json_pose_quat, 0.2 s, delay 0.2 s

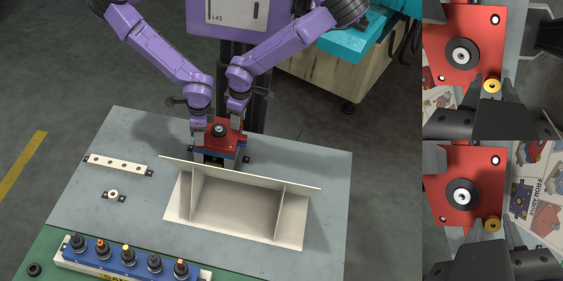R 434 -35 955, 0 0 -100, 98 22 0, 38. L 338 65 953, 0 0 -100, -99 14 0, 38. Base. Camera 1270 226 1975, -62 -17 -77, -26 97 0
{"right": {"position": [0.434, -0.035, 0.955], "rotation": [0.001, -0.625, -0.780, 0.002], "gripper": 0.038}, "left": {"position": [0.338, 0.065, 0.953], "rotation": [0.001, 0.656, -0.755, 0.001], "gripper": 0.038}, "base": [0.000, 0.000, 0.000]}

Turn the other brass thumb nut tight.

{"right": {"rotation": [0.000, -0.137, -0.991, 0.001]}, "left": {"rotation": [-0.001, 0.947, -0.321, 0.001]}}
